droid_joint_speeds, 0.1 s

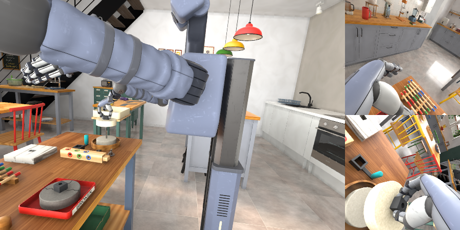R joints 48 54 -48 114 31 -89 35, 553 -323 189, 1 -35 -94, 100 2 0, 24, tips 16 27 124, 24 66 126, 6 66 125, -10 43 56, -22 42 51. L joints 106 50 -81 143 -127 115 -15, 472 193 431, 75 -30 -59, -37 -93 0, 96, tips 15 12 123, 21 -106 124, 4 -106 125, -13 -107 122, -28 -104 102. Torso joints 715. Base. Camera 54 682 436, 9 -98 -19, -99 -10 8

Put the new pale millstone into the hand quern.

[-0.01, -0.02, -0.07, 0.02, -0.13, -0.01, -0.02, 0.91, 0.000, 0.000, 0.000, 0.000, 0.000, 0.000, 0.000, 0.000, 0.000, 0.000, 0.000, 0.000, 0.000, 0.000, 0.000, 0.00, 0.00, 0.00, 0.00, 0.00, 0.00, 0.00, 0.00, 0.000, 0.000, 0.000, 0.000, 0.000, 0.000, 0.000, 0.000, 0.000, 0.000, 0.000, 0.000, 0.000, 0.000, 0.000, 0.000, 0.000, 0.000, 0.00]
